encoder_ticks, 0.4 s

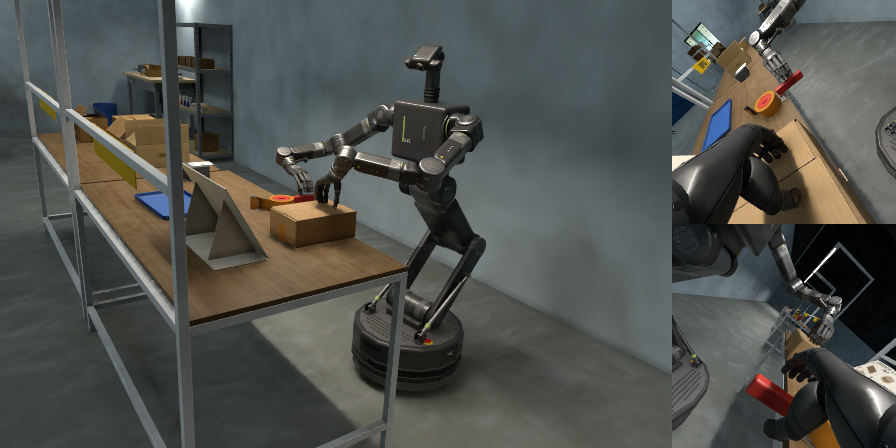R joints 7 57 -5 75 121 -92 -98, 349 -384 836, 4 45 -89, 8 89 45, 70, tips 15 4 125, 21 89 126, 4 89 126, -12 90 122, -28 91 108. L joints 66 16 -66 75 88 -71 -46, 491 -33 899, 1 0 -100, 8 100 0, 53, tips 15 -13 124, 21 -82 125, 4 -80 125, -13 -81 122, -27 -83 109. Torso joints 308. Base. Camera 1749 1499 1491, -61 -72 -32, -77 63 5
2133,2693,1993,2901,3424,1005,932,70,15,4,125,21,89,126,4,89,126,-12,90,122,-28,91,108,2804,2232,1300,2899,3047,1238,1525,53,15,-13,124,21,-82,125,4,-80,125,-13,-81,122,-27,-83,109,308,0,0,2048

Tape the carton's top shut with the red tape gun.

2136,2660,1956,2883,3403,1040,903,70,15,4,125,21,89,126,4,89,126,-12,90,122,-28,91,109,2800,2234,1297,2898,3046,1239,1521,51,16,-14,124,21,-79,125,4,-81,125,-13,-81,122,-27,-83,110,306,0,0,2048
